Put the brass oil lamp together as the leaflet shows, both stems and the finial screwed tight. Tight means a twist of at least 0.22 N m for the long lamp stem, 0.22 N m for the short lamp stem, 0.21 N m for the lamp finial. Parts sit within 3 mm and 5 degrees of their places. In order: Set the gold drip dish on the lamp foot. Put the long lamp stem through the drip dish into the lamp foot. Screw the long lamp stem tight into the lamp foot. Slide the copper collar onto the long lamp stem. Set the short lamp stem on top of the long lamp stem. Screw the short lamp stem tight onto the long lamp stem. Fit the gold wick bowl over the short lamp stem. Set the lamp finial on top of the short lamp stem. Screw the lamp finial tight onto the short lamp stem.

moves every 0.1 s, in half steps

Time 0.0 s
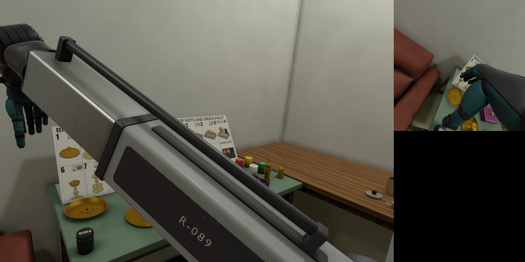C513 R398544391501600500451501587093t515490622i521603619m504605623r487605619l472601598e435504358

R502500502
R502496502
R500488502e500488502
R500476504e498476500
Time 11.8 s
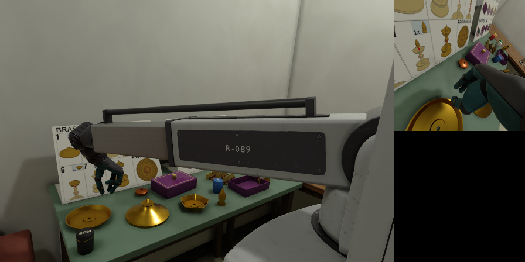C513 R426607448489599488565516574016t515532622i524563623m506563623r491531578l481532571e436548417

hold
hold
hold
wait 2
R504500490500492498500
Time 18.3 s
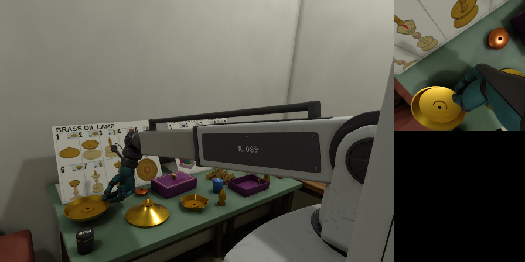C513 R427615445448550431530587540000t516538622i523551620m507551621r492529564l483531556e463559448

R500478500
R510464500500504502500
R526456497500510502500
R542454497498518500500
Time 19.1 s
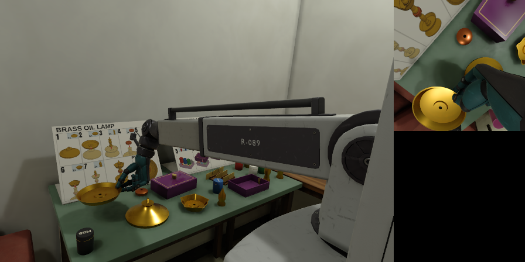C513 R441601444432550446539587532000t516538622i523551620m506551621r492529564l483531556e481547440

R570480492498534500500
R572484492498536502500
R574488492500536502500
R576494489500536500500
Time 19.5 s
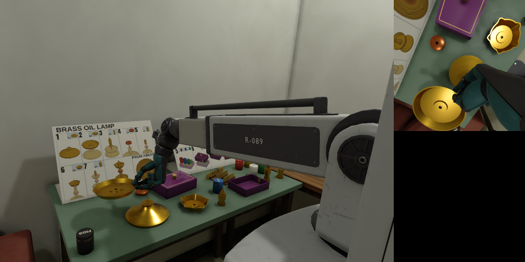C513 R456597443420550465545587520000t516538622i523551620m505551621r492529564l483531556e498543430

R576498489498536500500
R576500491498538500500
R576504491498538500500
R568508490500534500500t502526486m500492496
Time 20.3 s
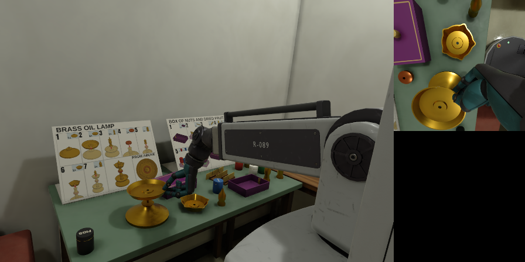C513 R481601440413550502550587499000t516538622i523551620m506551622r492529564l483531556e521545415

R502508502
hold
hold
R500498500500502502500
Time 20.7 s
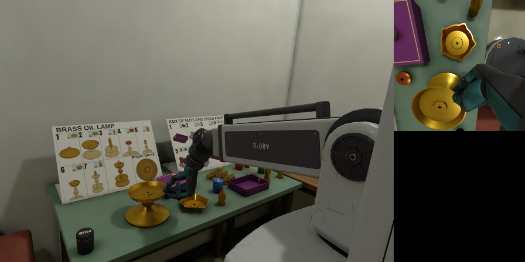C513 R481602441414550502550586499000t516538622i523551620m506551622r492529564l483531556e521546415

hold
hold
R502500502
hold
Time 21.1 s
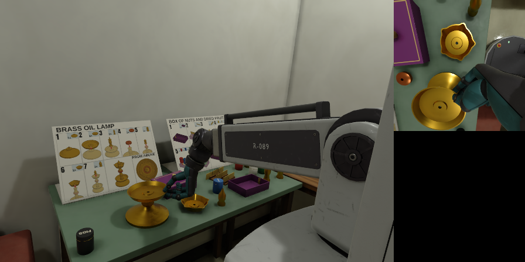C513 R481602440413550503550587499000t516538622i523551620m506551622r492529564l483531556e521546414

hold
hold
R500504500500500504500
R502510498500500508500
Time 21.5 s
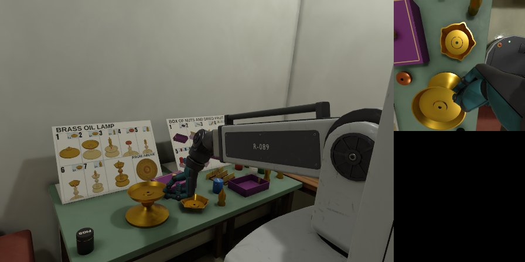C513 R481602440413549503549587499000t516538622i523551620m506551622r492529564l483531556e521547414

R502512496500500508500
R502512496500500508500
hold
hold
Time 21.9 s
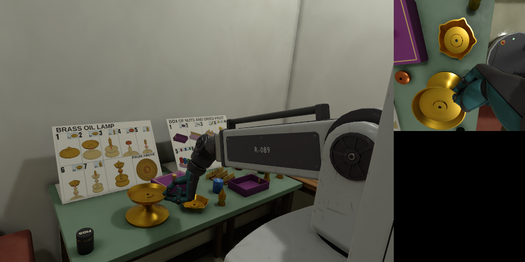C513 R481604439411545503545589499000t516538622i523551620m506551622r492529564l483531556e523549413

hold
R502500502
hold
hold
Rt501526485i499495498
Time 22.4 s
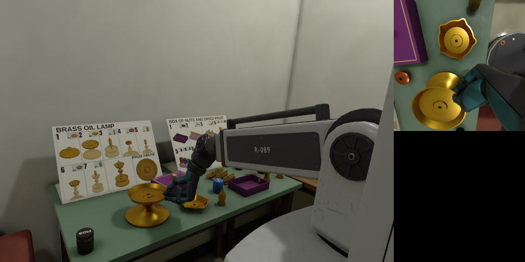C513 R481604439411545503545589499000t516538622i523551620m506551622r492529564l483531556e523549413

hold
hold
R500504502
R498508500
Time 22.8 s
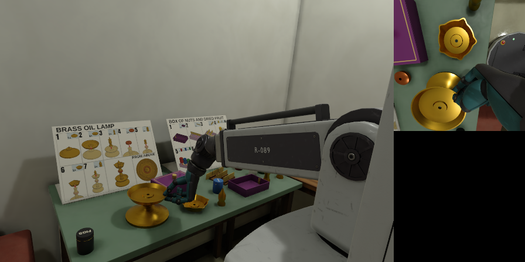C513 R481605439411545503545589499000t515539621i524551620m506551622r492529564l483531556e523550413

R500510500
R500508502
R502508502
R500506502
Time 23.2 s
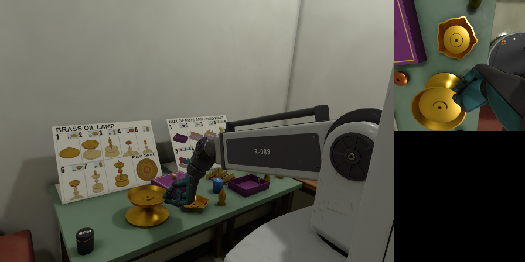C513 R481607439411545503545589499000t515539621i524551620m506551622r492529564l483531556e523552413

R500504502
hold
hold
hold
R502504502
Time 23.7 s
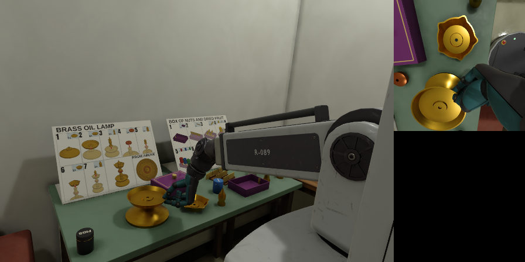C513 R481608439411545503545589499000t515539621i524551620m506551622r492529564l483531556e523552414

R502510502498500500500
R500514502498500498500
R500512502498500498500
R500508502
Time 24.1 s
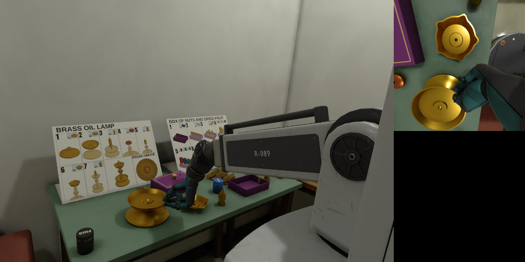C513 R481610439412547502547588498000t515539621i524551620m506551622r492529564l483531556e522554414

hold
hold
hold
R500498500500500500500t500514494i499498499m500496498r500500499
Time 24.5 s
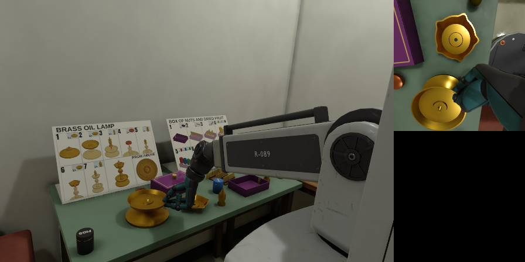C513 R481611440412547502547588497000t515539621i524551620m506551622r492529564l483531556e522554414

Rt500499500i500499500m500501500r500499500l501500500
Ri500501500r499500500l499500500
Rr500500499l499500500
Rt500500499i500501500m500501500r500501500l500500501
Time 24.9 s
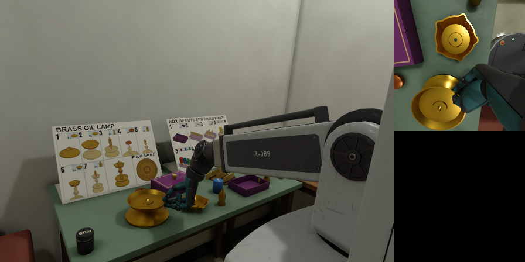C513 R481610439412547502547588498001t515536622i524553621m506553622r492529564l482531556e522554414

R500502502m500501500l501500500
Rt500496500i500505502m500506500r500500501l501500501
Rt500492500i500512502m500510500r500501504l500500506
Rt500489500i500516502m500512500r499501506l500500509
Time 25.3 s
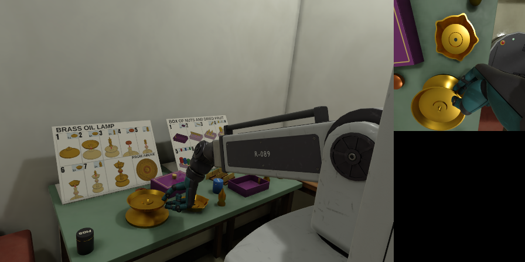C513 R481611439412547502547588498015t515531621i524561623m506560622r492530567l482531559e522554414

Rt500493500i500511501m500509500r499501505l500501510
Rt500498501i500505500m500505501r499500503l500501504
Rr500501503l500501502
Rm500501501r500501503l500501502
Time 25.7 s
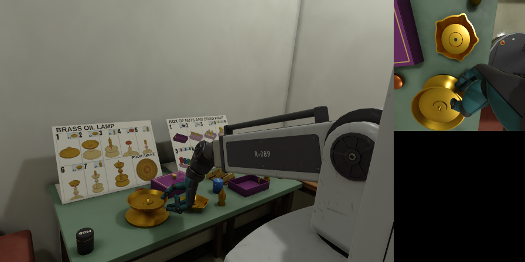C513 R481611439412547502547588498027t515526622i524569623m506567623r491531573l482532565e522554414

Rt500501500r500501503l500501503
Ri500499500r500501503
Rr500500502l500501502
Rr500500502
R508496502l501500503
R522488501r500500501
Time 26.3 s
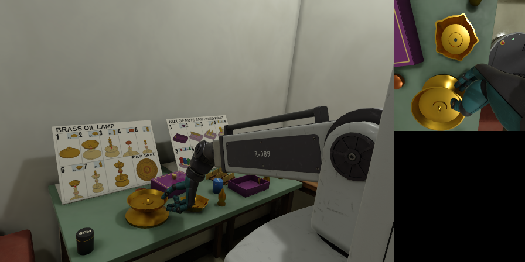C513 R481610439412547502547588498026t515527622i524568623m506568623r491532577l482533569e523554414

R530476501
R530464499l500500501
R528460507500496498500
R529462517500488494500
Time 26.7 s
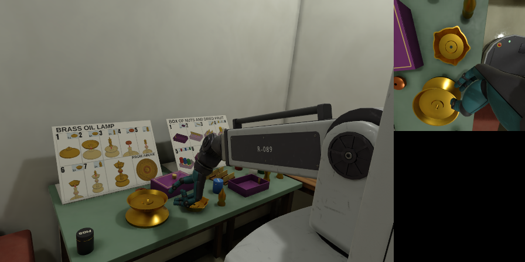C513 R488604440412547502547588498026t515527622i524568623m506568623r491532578l482532570e528548414

R533468533500480490500t500497500i500503500m500503500
R544478545500472488500t500494500i500507500m500507500
R552486552502468486500t500491500i500510500m500509500
R554492552503466484500m500507500
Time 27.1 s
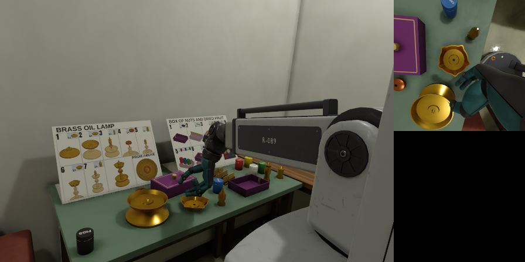C513 R497598447417555486554584508037t515522622i524574623m506574623r491532578l482532570e531542426

R554494552503466484500
R552494552505466484500t500498500
R554494552505466484500
R552494550507466484500
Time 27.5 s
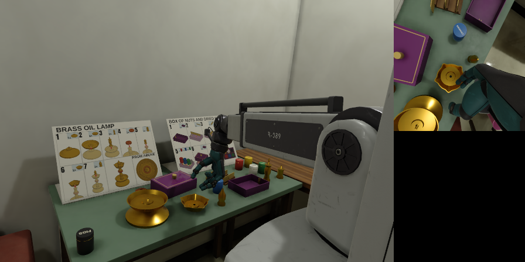C513 R509597458430564468559577525045t515518622i524578623m506578623r491532578l482532570e535539439

R552494550508466486500
R552494550510466486500
R554494550510466486500
R552494548510466488500
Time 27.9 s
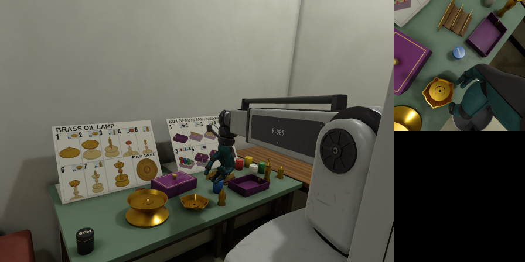C513 R521596468447573457557569545045t515517622i524578623m506578623r491532578l482532570e539537450

R550494548512468488500
R552494548514468488500
R552494548514466490500
R552494548514466490500
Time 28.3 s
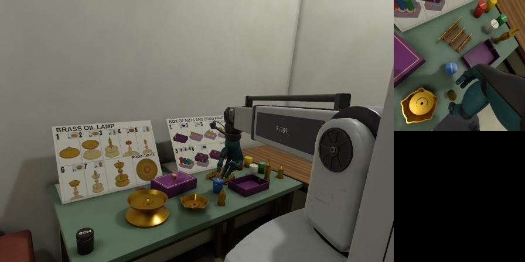C513 R533595478464580452549560564046t515517622i524578623m506578623r491532578l482532570e543535458

R552494546514466490500
R552494546516466491500
R554494546516466493500
R552494546516466493500
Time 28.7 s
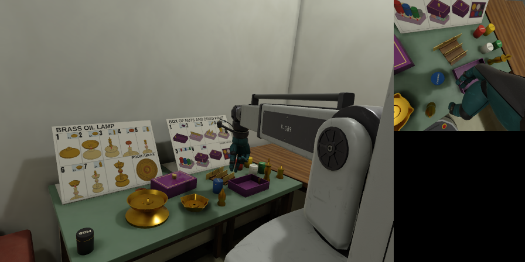C513 R544594488481587454533550580046t515517622i524578623m506578623r491532578l482532570e550534463

R552494546516468493500
R551494544516468495500
R553494544516466497500
R553494544518466497500
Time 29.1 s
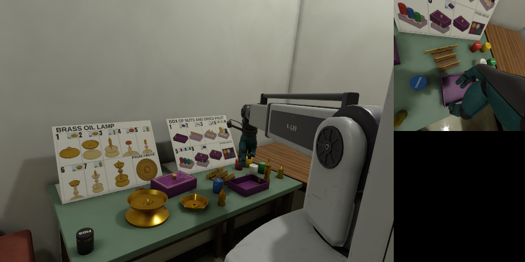C513 R556593498495592461513539591046t515517622i524578623m506578623r491532578l482532570e559533467

R555494544518468499500
R553494544518468499500
R553494544516466501500
R555494544516466501500
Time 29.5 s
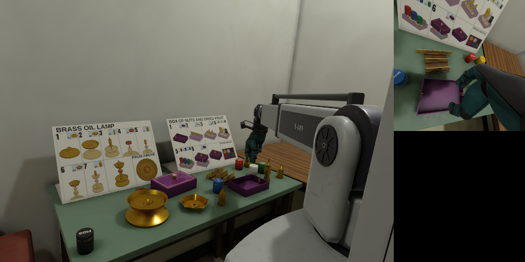C513 R568592508503596473489528596046t515517622i524578623m506578623r491532578l482532570e572533471

R555494544516466503500
R555494544516466503500
R555496544516466505500
R555496544516468505500
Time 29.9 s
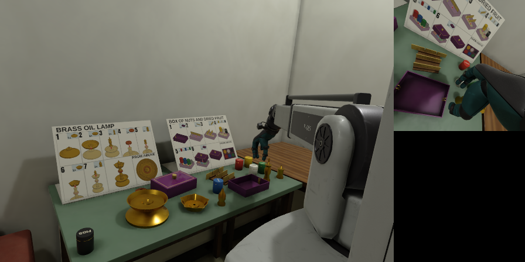C513 R580590518505599485464516592046t515517622i524578623m506578623r491532578l482532570e587534477

R555494544516468507500
R555494544514466508500
R551496540512470508500
R541496533510476508500
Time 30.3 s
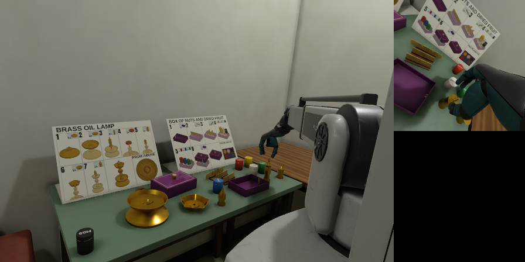C513 R591589528501600496443504582046t515517622i524578623m506578623r491532578l482532570e603535485

R527498521506484504500
hold
hold
hold
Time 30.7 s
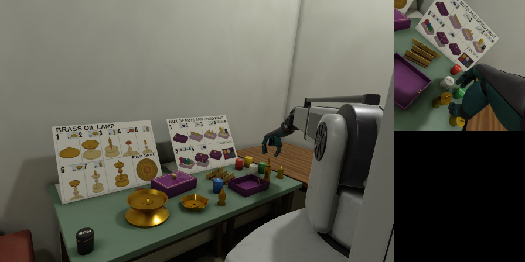C513 R595589531500600499437501578046t515517622i524578623m506578623r491532578l482532570e608536488

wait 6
R496500500
hold
hold
hold
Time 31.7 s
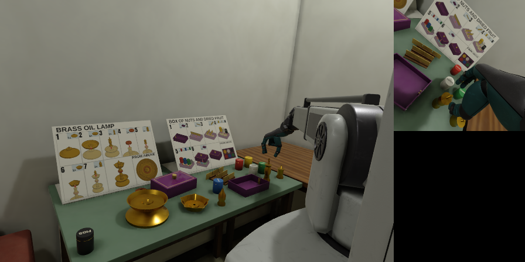C513 R595589531500600499437501578046t515517622i524578623m506578623r491532578l482532570e608536488

R498518502
R498536502500500502500
R498552502
R498560502
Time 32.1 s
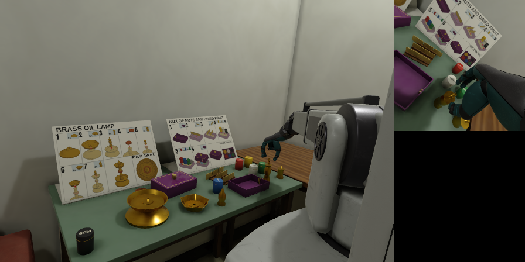C513 R594596531499600499437500578046t515517622i524578623m506578623r491532578l482532570e608542489

R498562500
R498558500t500502500i500498500m500497500
R498550500t500505500i500495500m500495500
R498540500t500505500i500495500
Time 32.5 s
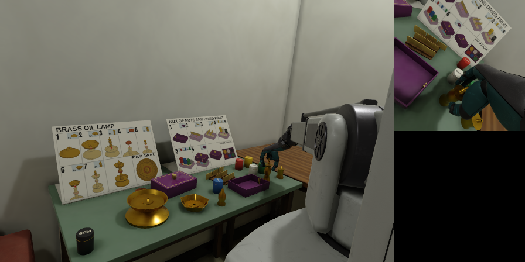C513 R594608531499600499437500578041t515519622i524576623m506575623r491532578l482532570e608553489

R498524500t500504499i499498500m500497499
Rt501511497i499494499m500494498r500499496l501500498
Rt500500499i500498500m500499500r500500499l501500500
Rt500504500i500496500m500497500r500499499l501500500
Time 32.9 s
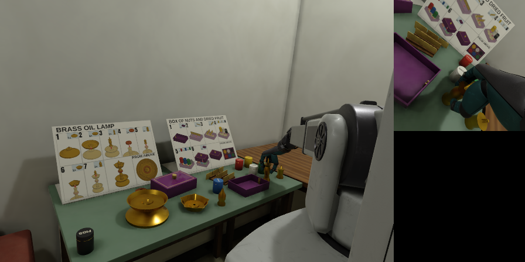C513 R594611531499600499437500578029t516526621i523570623m506570622r492531577l482532569e608555489

Rt499496502i500502501m500502501r500500501l500500502
Ri500502500
Ri501500500m500501500
Rt500501500i500493500m500496500
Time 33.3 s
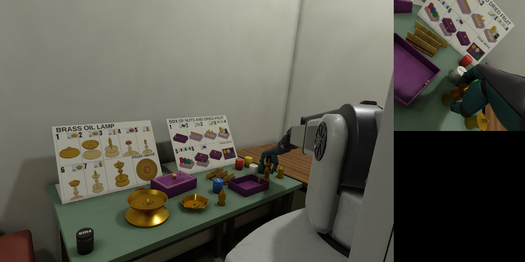C513 R594611531499600499437500578034t515522623i524572623m506571623r492531578l482532570e608555489

Ri500494500m500495500
Ri500493499m500495500
Ri500497500m500495500
Rm500495500
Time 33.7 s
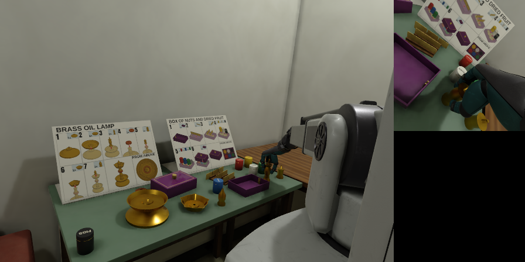C513 R594611531499600499437500578028t515523623i524566623m506566623r492531578l482532570e608555489

Rt500505499i499498500m500499500
Rt501510497i499495499m500498498r500499497l501500498
Rt501512497i499494499m500496498r500499496l502499496
Rm500495498r500499496
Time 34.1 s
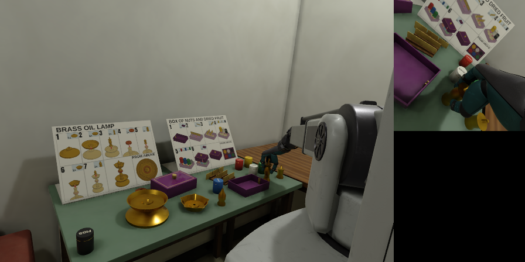C513 R594611531499600499437500578026t515525622i524566623m506566623r492531576l482532568e608555489

Ri499492498m500494498r500499496l502499496
Rr500499496l501499496
Rr500499496l501499496
Rt501511498i499493499r500499496l501499496
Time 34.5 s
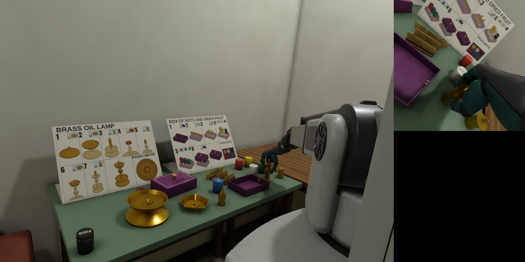C513 R594611531499600499437500578025t515525622i524565623m506565623r492529572l483530563e608555489

R498488500r500499496l501500497
R498470500r500499496
R494450496502498500500t501512497r500499496l500501498
R488434492500494500500t501514496r500499496
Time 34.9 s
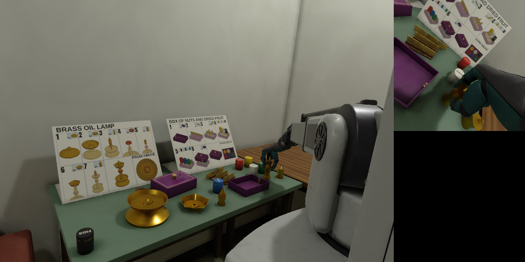C513 R594606531499600499437500577026t515524623i524564623m506565623r492528568l484530559e608551488

R467436479500484500500t502515496i499493499m499494498r500500496l500501498
R443454464500472500500t502516495i499492498
R426470452500464500500
R422484449498462500500m500493497r500501498
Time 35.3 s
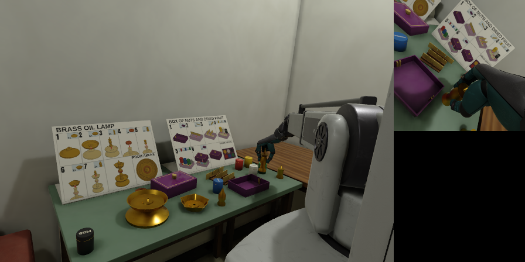C513 R584596524499600500424500565025t515525622i524564623m506565623r492528565l483531557e601542485

R422490449498462500500
R420492449500462500500
R422492449500462502500
R422492449498460502500
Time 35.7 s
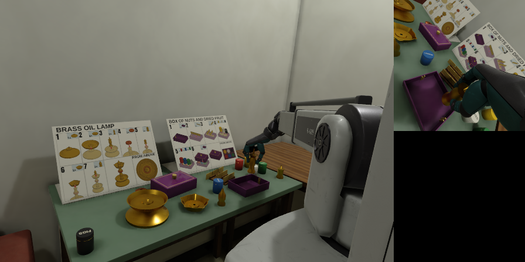C513 R567594512499600500409499541025t515525622i524564623m506565623r492529564l483531557e590540480

R422490449498460500500
R420490449498462500500
R420492449498462500500
R422492451498462500500
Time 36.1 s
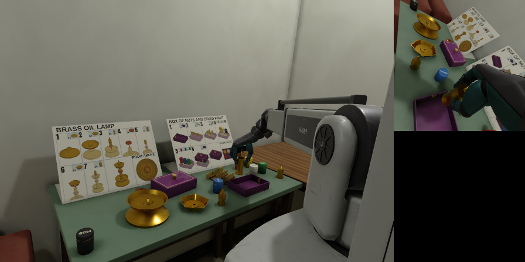C513 R551592501500600499401500514025t515525622i524564623m506565623r492529564l483531557e577538477

R422490449498460502500
R422490449498460502500
R422492449500462500500
R422494449500462500500
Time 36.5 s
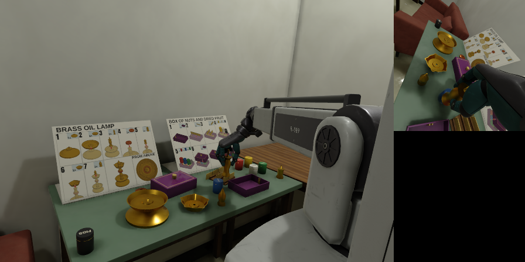C513 R535590490500600499401500485025t515525622i524564623m506565623r492529564l483531557e562537473

R422494449498462500500
R422494451498462500500
R422494451498462500500
R422494451498462502500
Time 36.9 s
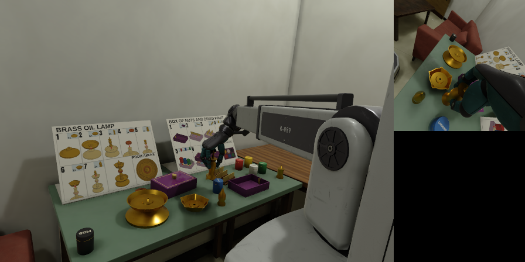C513 R518589479501600499409500458025t515525622i524564623m506565623r492529564l483531557e545536470

R422496449498462502500
R422496449498462500500
R424494450500462500500
R422494451500462500500
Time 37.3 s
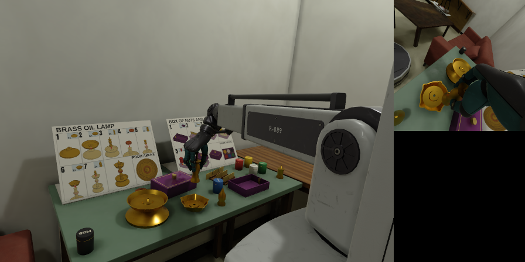C513 R502588467501600499425500434025t515525622i524564623m506565623r492529564l483531557e526535465

R424496448498462500500
R424496450498462502500
R424494450498462502500
R424494450500462500500
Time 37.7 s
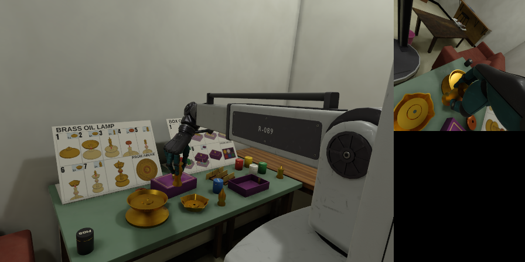C513 R486588456501600499446499416025t515525622i524564623m506565623r492529564l483531557e507535459

R424494450500462500500
R424494450498462500500
R430496452498466500500
R439500460500470502500
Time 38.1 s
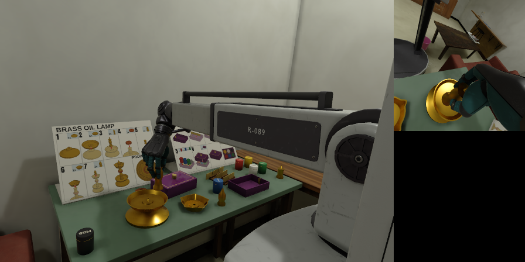C513 R470587445501600499471500404025t515525622i524564623m506565623r492529564l483531557e486534452

R457508471500478502500t500515496i498491498m500493498r499500498
R478516487
R494514496498498500500
R500506500
